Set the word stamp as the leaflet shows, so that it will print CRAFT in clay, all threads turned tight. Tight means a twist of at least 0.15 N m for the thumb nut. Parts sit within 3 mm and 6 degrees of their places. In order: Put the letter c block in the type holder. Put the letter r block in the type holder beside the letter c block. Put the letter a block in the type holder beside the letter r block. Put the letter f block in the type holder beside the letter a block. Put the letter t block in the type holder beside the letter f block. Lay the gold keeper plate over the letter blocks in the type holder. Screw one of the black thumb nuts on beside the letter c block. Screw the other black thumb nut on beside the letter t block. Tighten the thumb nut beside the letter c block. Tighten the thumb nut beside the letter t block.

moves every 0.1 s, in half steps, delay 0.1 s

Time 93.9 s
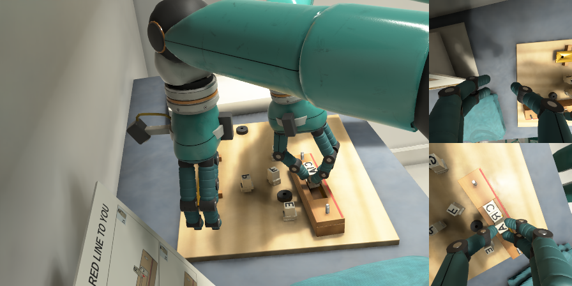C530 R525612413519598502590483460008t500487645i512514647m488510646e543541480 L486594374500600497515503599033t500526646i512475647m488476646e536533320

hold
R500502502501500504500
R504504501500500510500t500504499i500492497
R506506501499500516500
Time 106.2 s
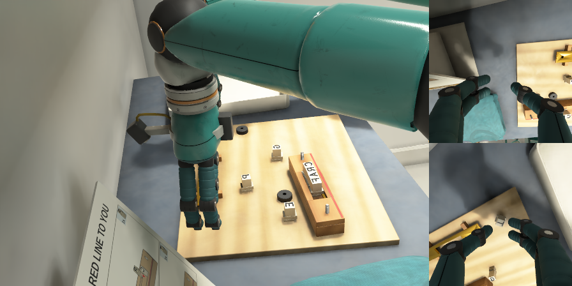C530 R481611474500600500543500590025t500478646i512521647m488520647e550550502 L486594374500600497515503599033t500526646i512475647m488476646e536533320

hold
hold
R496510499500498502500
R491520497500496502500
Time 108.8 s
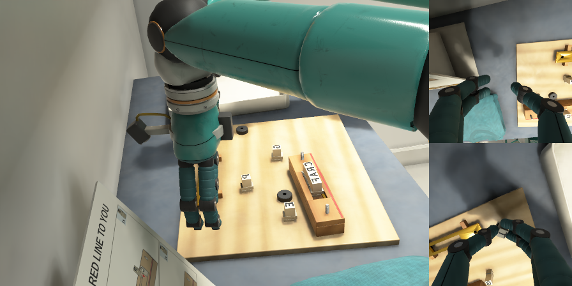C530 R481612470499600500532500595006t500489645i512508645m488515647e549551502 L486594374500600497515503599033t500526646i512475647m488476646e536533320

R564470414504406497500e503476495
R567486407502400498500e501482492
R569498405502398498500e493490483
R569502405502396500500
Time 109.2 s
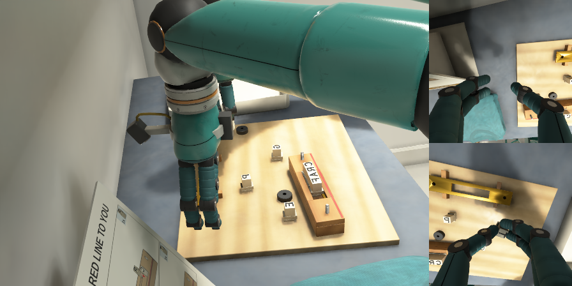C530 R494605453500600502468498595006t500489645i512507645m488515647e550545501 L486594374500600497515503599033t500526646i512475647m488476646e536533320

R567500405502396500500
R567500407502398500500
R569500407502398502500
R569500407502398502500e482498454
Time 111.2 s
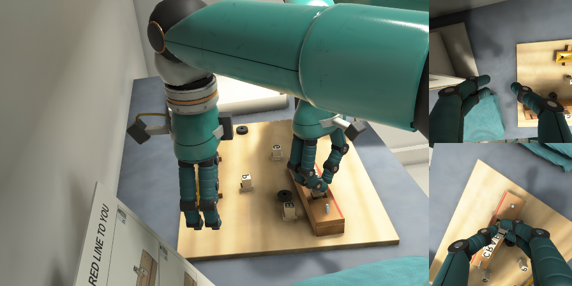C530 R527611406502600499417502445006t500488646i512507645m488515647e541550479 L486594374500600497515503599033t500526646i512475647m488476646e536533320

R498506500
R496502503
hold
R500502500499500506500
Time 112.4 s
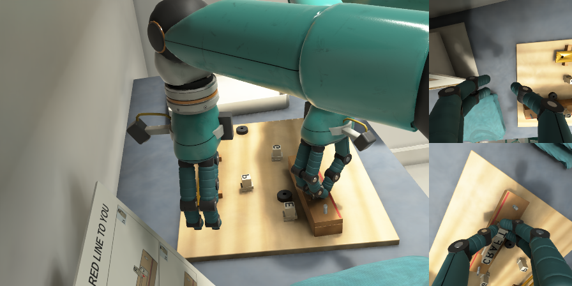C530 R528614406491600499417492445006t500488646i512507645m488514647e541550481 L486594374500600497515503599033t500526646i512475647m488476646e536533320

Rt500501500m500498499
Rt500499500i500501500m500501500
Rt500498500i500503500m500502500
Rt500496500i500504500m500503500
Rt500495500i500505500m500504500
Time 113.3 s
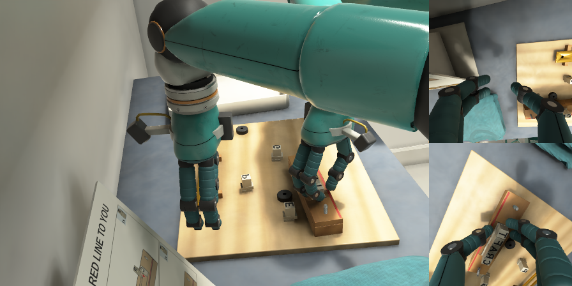C530 R528614406491600499417492445029t500476646i512519646m488525647e541551480 L486594374500600497515503599033t500526646i512475647m488476646e536533320

Rt500498500
hold
R500498500
R500486500
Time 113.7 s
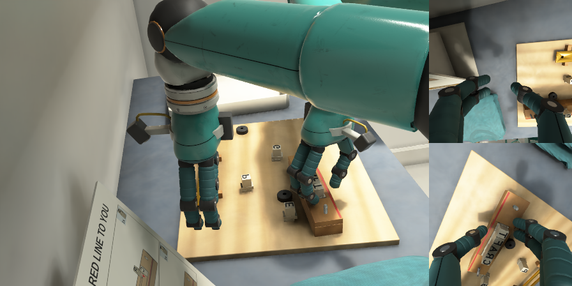C530 R528614406491600499417492445042t500470645i512528646m488529646e541551480 L486594374500600497515503599033t500526646i512475647m488476646e536533320

R496472503
R486468511500506500500
R469474522502512498500
R440484539501522496500
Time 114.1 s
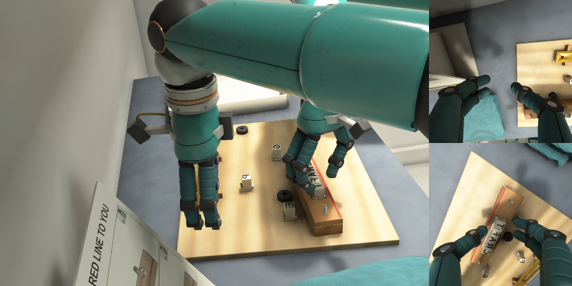C530 R526609407491600499415492447042t500470645i512528646m488529646e542548481 L486594374500600497515503599033t500526646i512475647m488476646e536533320

R414494553499530496500
R401500564499534496500e506502523
R398502566499536496500
R398500566499538496500
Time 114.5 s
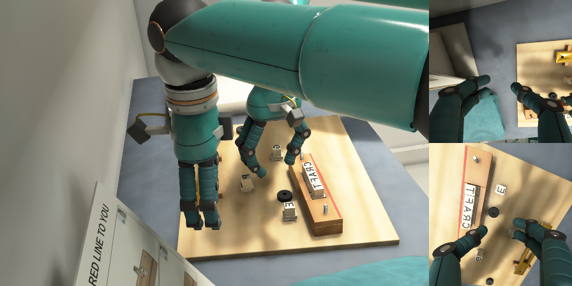C530 R508608420495600500406495468042t500470645i512528646m488529646e543548486 L486594374500600497515503599033t500526646i512475647m488476646e536533320

R400502566499536496500
R405502561499534496500
R414506553499530496500
R442516539500522498500
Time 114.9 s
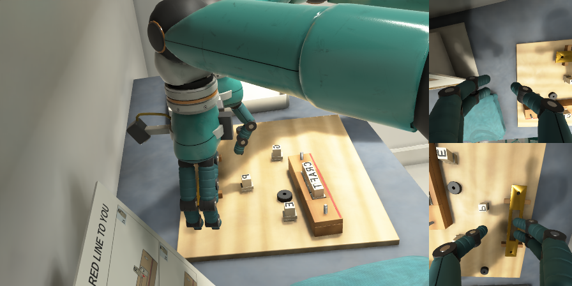C530 R487608433499600500400499494042t500470645i512528646m488529646e542551485 L486594374500600497515503599033t500526646i512475647m488476646e536533320

R471524519500512500500
R489518506
hold
hold
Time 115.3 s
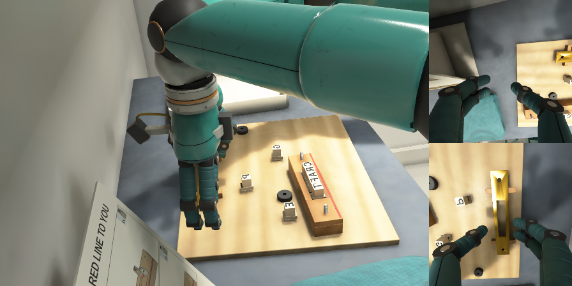C530 R481612437500600500400500501042t500470645i512528646m488529646e541554481 L486594374500600497515503599033t500526646i512475647m488476646e536533320

R500500500
R500502500
R498518498
R496534499
R498536498
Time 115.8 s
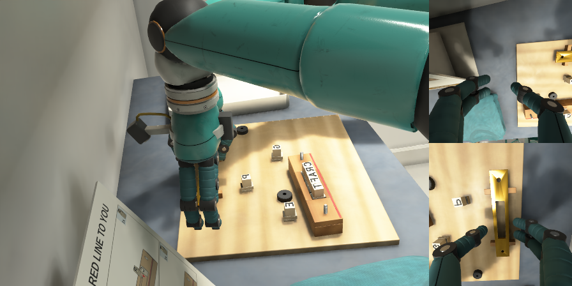C530 R481614437500600500400500501042t500470645i512528646m488529646e541555481 L486594374500600497515503599033t500526646i512475647m488476646e536533320

R500526500
R500522498
R500520498
R500514500
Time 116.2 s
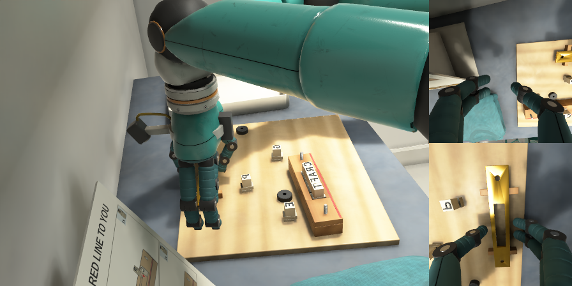C530 R480620437500600500400500501042t500470645i512528646m488529646e540558481 L486594374500600497515503599033t500526646i512475647m488476646e536533320

hold
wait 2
Rt500504500i500497500m500496500
Rt500505500i500496500m500495500
hold
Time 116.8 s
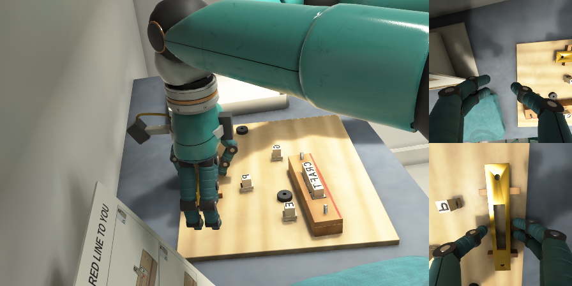C530 R480621437500600500400500501041t500471645i512528646m488529646e540559481 L486594374500600497515503599033t500526646i512475647m488476646e536533320

Rt500505500i500496500m500495500
Rt500504500i500496500m500495500
Rt500504500i500496500
Rt500501500i500501500m500499500
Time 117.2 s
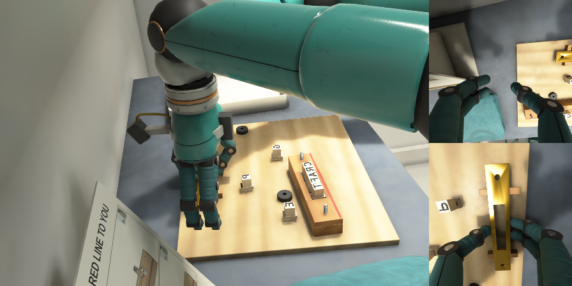C530 R480621437500600500400500501030t500476645i512523646m488523647e540559481 L486594374500600497515503599033t500526646i512475647m488476646e536533320

Rt500505498i500498499m500497499
Rt500510497i500494498m500493498
Rt500513495i500490497m500490497
Rt500512496
Rt500512496i500490498m500489497
R500498500
R500492500
R500482500m500490497
R502472498
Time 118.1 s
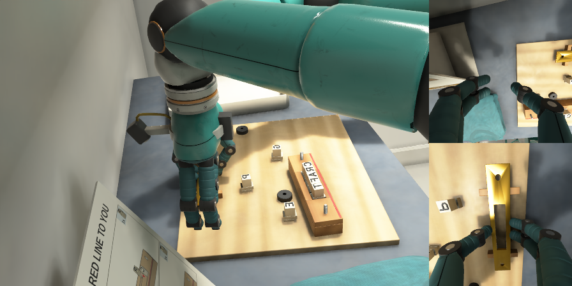C530 R480621437500600500400500501027t500478645i512522646m488522646e540559481 L486594374500600497515503599033t500526646i512475647m488476646e536533320

R508464497
R530452487
R556448474500498500500
R586462459500494500500e514468532
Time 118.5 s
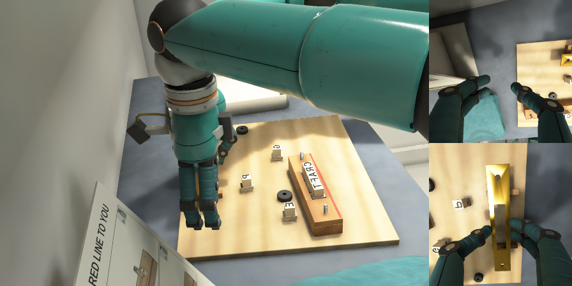C530 R483613436500600500400500501027t500478645i512522646m488522646e541555483 L486594374500600497515503599033t500526646i512475647m488476646e536533320

R605482449500494500500e513476530
R614494446500494500500e510482521
R614500446500494498500e506488511
R611502448500494498500e502488500
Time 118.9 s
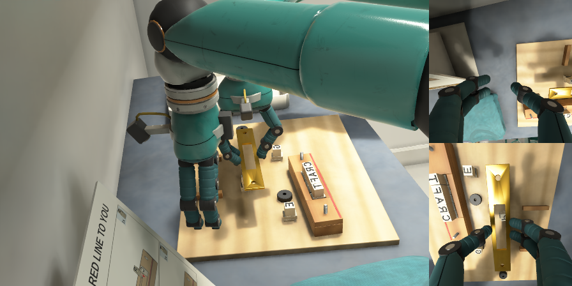C530 R504608426498600500400499497027t500478645i512522646m488522646e544549489 L486594374500600497515503599033t500526646i512475647m488476646e536533320

R599500452500494498500e498490490
R571508465e496496489
R541518479
R517512491
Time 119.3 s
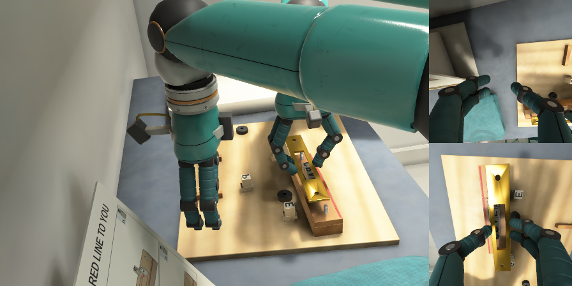C530 R524609416499600500400499493027t500478645i512522646m488522646e544547488 L486594374500600497515503599033t500526646i512475647m488476646e536534320

R504504497
hold
hold
R500500502496500513500
R503502504494500525500
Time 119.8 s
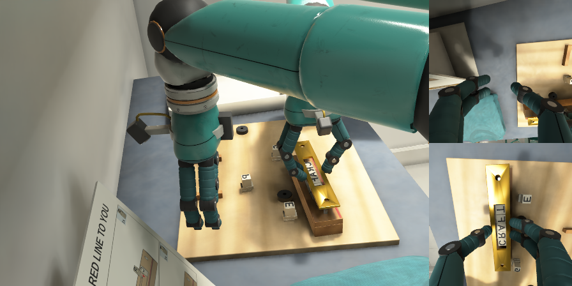C530 R526611415500600500400500493027t500478645i512522646m488522646e543548487 L486594374500600497515503599033t500526646i512475647m488476646e536534320

R507502503496500533500
R508502501496500535500
R508506499498500533500
R506508501497500529500
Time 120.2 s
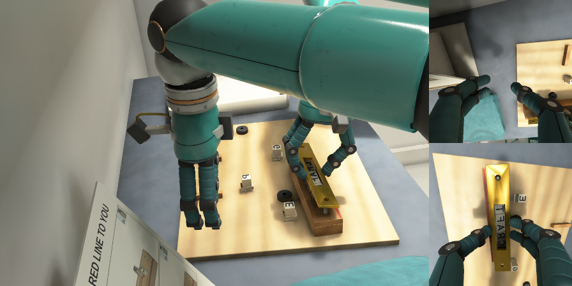C530 R527611415474596497404474494027t500478645i512522646m488522646e545546491 L486594374500600497515503599033t500526646i512475647m488476646e536534320

R504504499499500518500
R500500500
R496500501
R494500501500500498500
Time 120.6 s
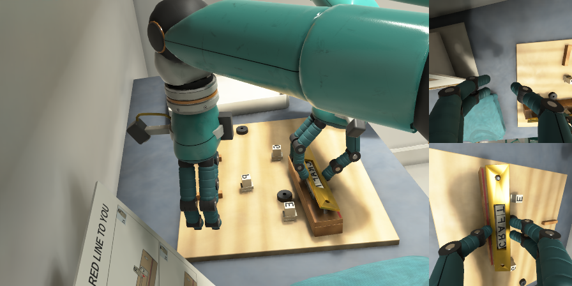C530 R527612415463593496407463494027t500478645i512522646m488522646e545546490 L486594374500600497515503599033t500526646i512475647m488476646e536534320

R494500499502500486500
R494498499501500471500
R494500499502500465500
R494500499502500465500
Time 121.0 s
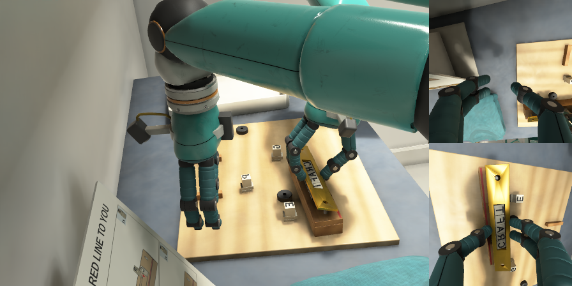C530 R526612415473596497404473494027t500478645i512522646m488522646e545547490 L486594374500600497515503599033t500526646i512475647m488476646e536534320

R494500499502500467500
R494502499501500471500e494510487
R498502500501500482500
R500502500
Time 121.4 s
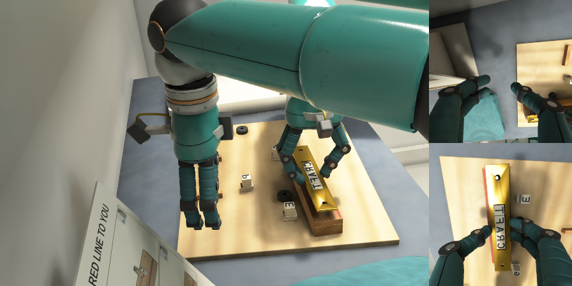C530 R526613415498600498400498494027t500478645i512522646m488522646e544549488 L486594374500600497515503599033t500526646i512475647m488476646e536533320

R502502500
R502500500
R502502500t500508498i500494499m500493499
R500502500m500494499
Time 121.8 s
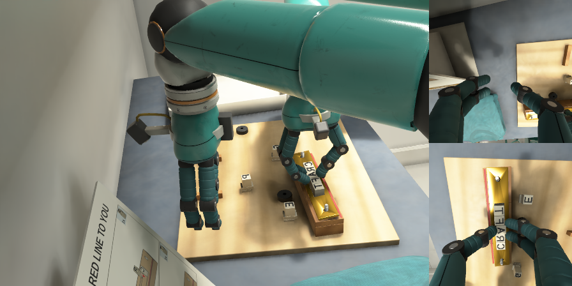C530 R526613415501600498400501494012t500486642i512515645m488515645e543549488 L486594374500600497515503599033t500526646i512475647m488476646e536533320

Rt500507498i500495499m500494499
Rt500508498m500493498
Ri500495498
hold
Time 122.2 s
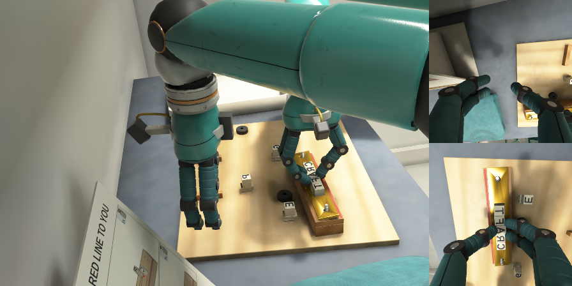C530 R526613415501600498400501494010t500487643i512514645m488515645e543549488 L486594374500600497515503599033t500526646i512475647m488476646e536533320

Rt500506498i500496499m500494499
Rt500502499i500499500m500498500
Rt500499500i500501500m500501500
Rt500498500i500502500m500502500
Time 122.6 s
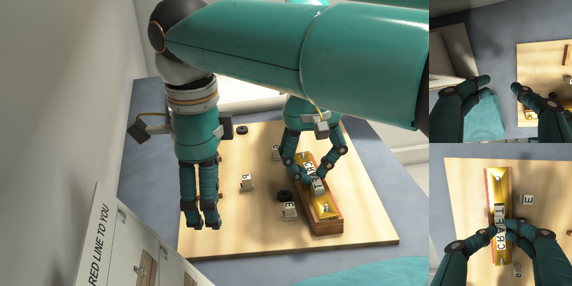C530 R526613415501600498400501494011t500487644i512514645m488515646e543549488 L486594374500600497515503599033t500526646i512475647m488476646e536533320

Rt500497500i500504500m500504500
R498502500t500496500i500505500m500505500
Rt500489501i500509501m500509501
Rt500487501i500508501m500508501
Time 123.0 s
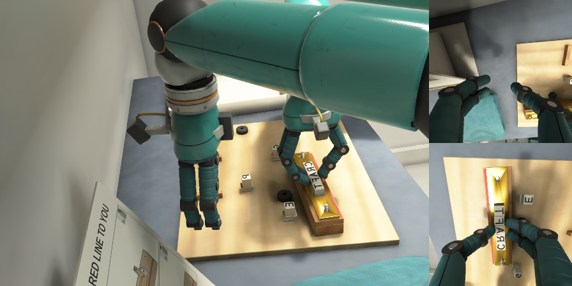C530 R526613415501600498400501494018t500483644i512517645m488518646e543550488 L486594374500600497515503599033t500526646i512475647m488476646e536533320

Rt500491501i500507501
hold
Rm500502500
hold
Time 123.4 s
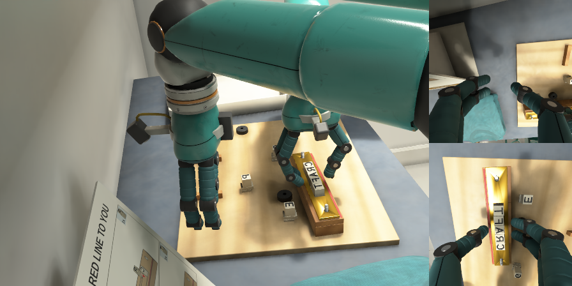C530 R526613415501600498400501494037t500472645i512526646m488526646e543550488 L486594374500600497515503599033t500526646i512475647m488476646e536533320

hold
R499486504 L509504515500498500500
R495472515 L520510531500496500500
R482472548 L539518558500494500500
R469482578500500502500 L552526578500492500500
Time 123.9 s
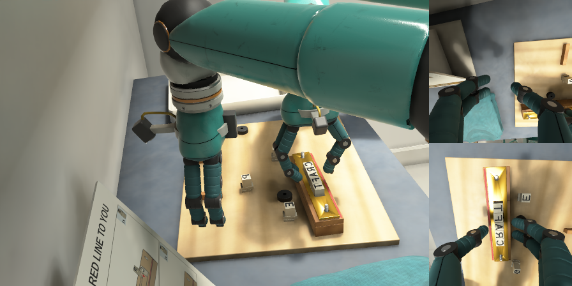C530 R525610416501600498400501494038t500472645i512526646m488527646e544548489 L488595377500600497513503599033t500526646i512475647m488476646e536533321

R459494603e535496573 L558530591500490500500
R453498616500500502500e542496576 L559530595500490500500
R452500620502500502500 L561532597500490500500
R452502620502502502500 L563532595500490500500
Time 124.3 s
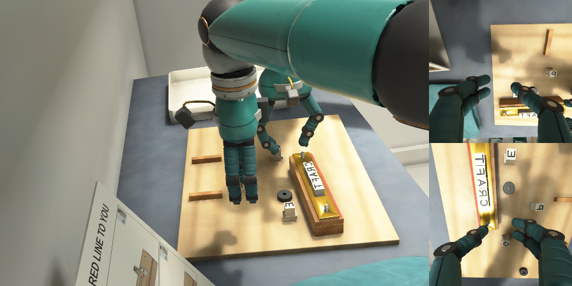C530 R516608440499600498400499494038t500472645i512526646m488527646e554548508 L502602398500600497505503600033t500526646i512475647m488476646e532533334

R451500618501502504500 L558532587502492500500e493500564
R453500618 L550534577502492500500
R455502613502500502500 L533534551
R459508601502500502500 L517532526500498500500
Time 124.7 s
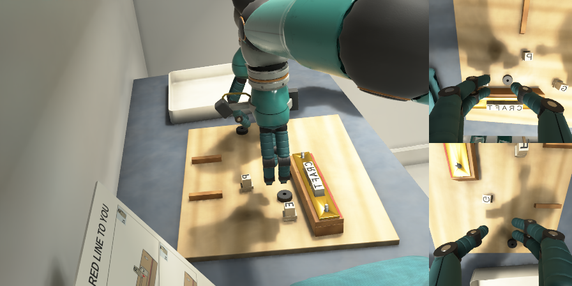C530 R507608462498600498400498494038t500472645i512526646m488527646e560549517 L513608414500600497499503600033t500526646i512475647m488476646e531534345

R471520568e515506516 L505520507
R484526535e508506509 L500506502
R494518513e503504504
R499506504
